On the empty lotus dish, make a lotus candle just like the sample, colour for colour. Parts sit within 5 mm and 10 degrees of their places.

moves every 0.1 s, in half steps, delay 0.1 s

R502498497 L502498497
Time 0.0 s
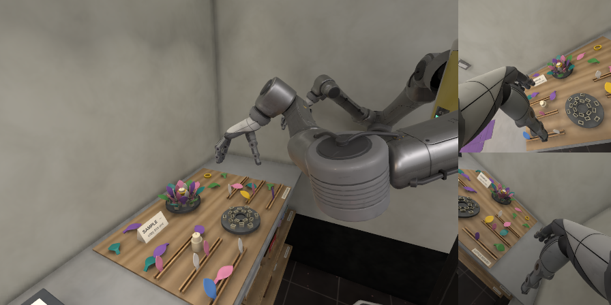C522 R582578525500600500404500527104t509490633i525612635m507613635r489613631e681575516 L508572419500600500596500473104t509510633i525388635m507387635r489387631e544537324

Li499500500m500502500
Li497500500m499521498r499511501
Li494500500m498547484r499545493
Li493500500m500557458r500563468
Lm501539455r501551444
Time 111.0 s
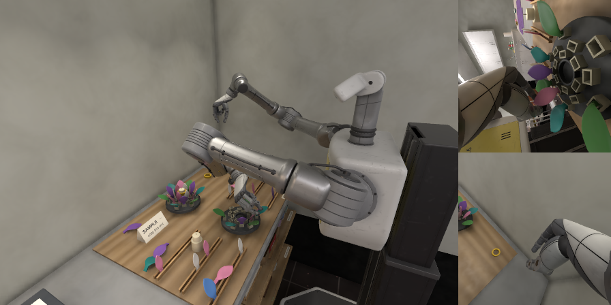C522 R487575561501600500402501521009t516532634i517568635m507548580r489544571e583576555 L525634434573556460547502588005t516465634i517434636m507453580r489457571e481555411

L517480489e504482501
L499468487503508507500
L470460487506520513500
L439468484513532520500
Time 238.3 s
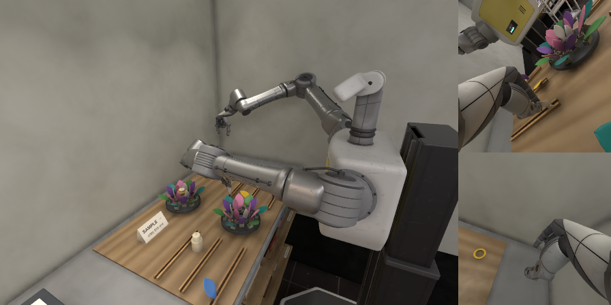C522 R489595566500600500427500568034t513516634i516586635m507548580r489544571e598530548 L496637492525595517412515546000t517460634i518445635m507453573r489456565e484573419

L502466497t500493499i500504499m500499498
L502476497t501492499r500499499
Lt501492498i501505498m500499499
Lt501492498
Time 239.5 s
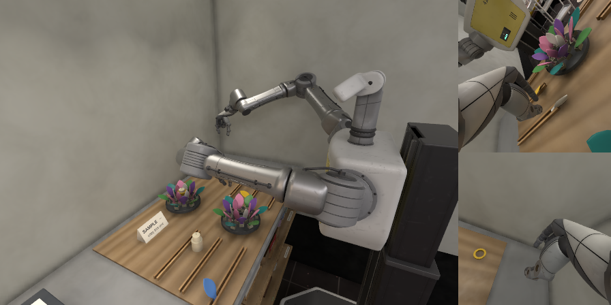C522 R489595566500600500427500568034t513516634i516586635m507548580r489544571e598530548 L493635484524592530415506552007t516466634i517433636m507453579r489456569e475568404

L496520481509504501500t500501500m500500501e490512482
L500510493e498514496
Le501510503
hold
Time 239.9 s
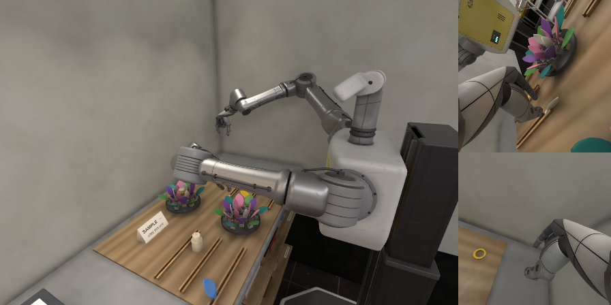C522 R489595566500600500427500568034t513516634i516586635m507548580r489544571e598530549 L493638482525591533416503553009t516467634i517432636m507453580r489457571e474569401

hold
hold
L502520497503498499500
L503542495506498499500
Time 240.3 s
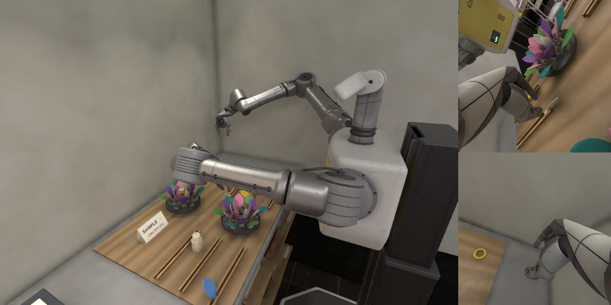C522 R489595566500600500427500568034t513516634i516586635m507548580r489544571e598530549 L493639482525591534415503553009t516467634i517432636m507453580r489457571e474570401

L502548494506498499500
L501540496
L501526498
L501516498
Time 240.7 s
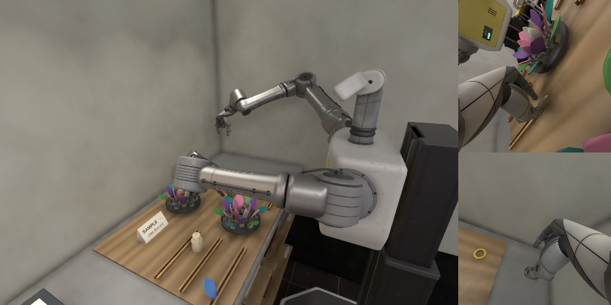C522 R489595566500600500427500568034t513516634i516586635m507548580r489544571e598530549 L493648481525590536415503553009t516467634i517432636m507453580r489457571e473576400

hold
hold
hold
hold
hold
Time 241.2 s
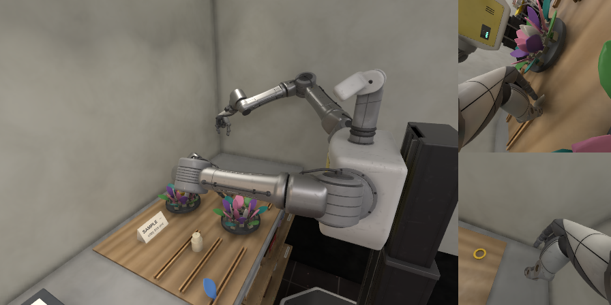C522 R489595566500600500427500568034t513516634i516586635m507548580r489544571e598530549 L493649481525590536415502552009t516467634i517432636m507453580r489457571e474576401

Lt500497500i500503500
Lt501496500i501504500
Lt501496500i501505500
Lt500496500i500505500
Li500504500
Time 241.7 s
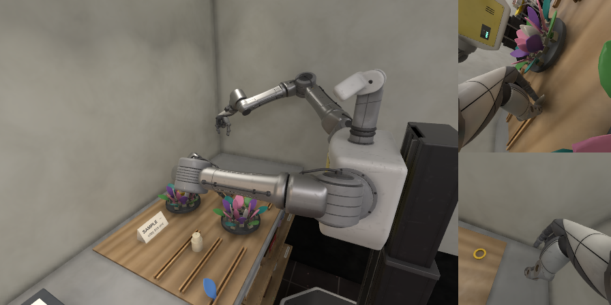C522 R489595566500600500427500568034t513516634i516586635m507548580r489544571e598530549 L493649481525590536415502552001t516463634i517437636m507453580r489457571e474576401

Lt500497500i500505500
Lt501497500i501505500
Lt501496501i501505500
Lt500498501i500502500
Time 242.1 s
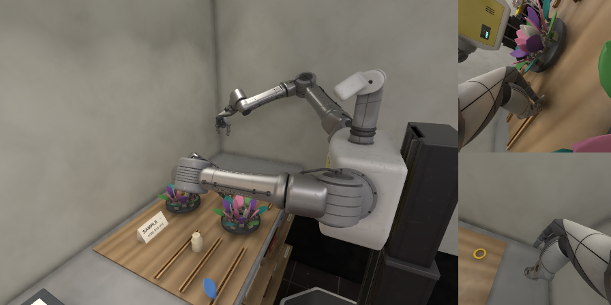C522 R489595566500600500427500568034t513516634i516586635m507548580r489544571e598530549 L493649481525590536415502552000t517460635i518442636m507453580r489457571e474576401

Lt500497499i501505498m500500499r500500499
L502500497t500494497i501509497m500500496r500500497
hold
Lt501491497i501509497m500500497r500500497
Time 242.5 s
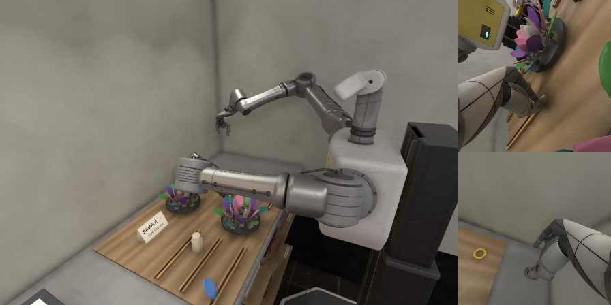C522 R489595566500600500427500568034t513516634i516586635m507548580r489544571e598530549 L493649481525590536415502552000t517460634i518443636m507453577r489456569e473576400

Lt501491497m500500497r500500497
L501492498t501491498m500500497r500500497
L501482498t501492498m500500497r500500497
L501470498t501492498m500500497r500499497
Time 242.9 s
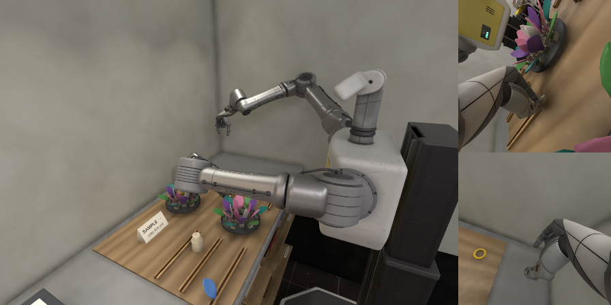C522 R489595566500600500427500568034t513516634i516586635m507548580r489544571e598530549 L493648481525590536415502552000t517459635i518444636m507453573r490456565e473576400

Re492502497 L501462496e501478503
L502462497m500499497r500499498e500476500
L501468498e502482504
L501478498
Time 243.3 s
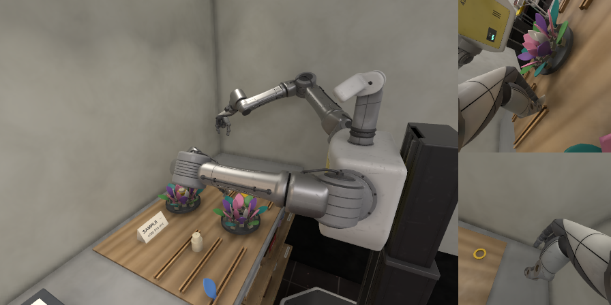C522 R489595566500600500427500568034t513516634i516586635m507548580r489544571e598530548 L493641481524590536415502552000t517459635i518444636m507452570r489455562e473570400

hold
hold
hold
hold
L501486491498500499500
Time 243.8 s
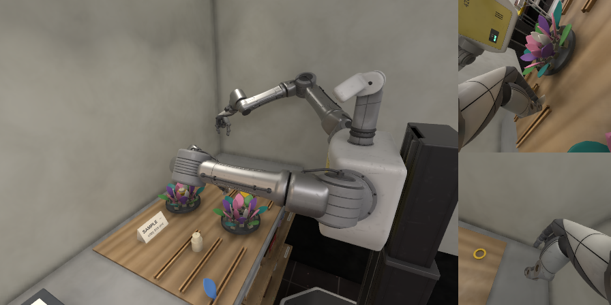C522 R489595566500600500427500568034t513516634i516586635m507548580r489544571e598530548 L493640481525590536415502552000t517459635i518444636m507452569r489455562e473569400

L500472486496500502500
L496448473492500505500
L491432458486500507500
L486430431475502512500
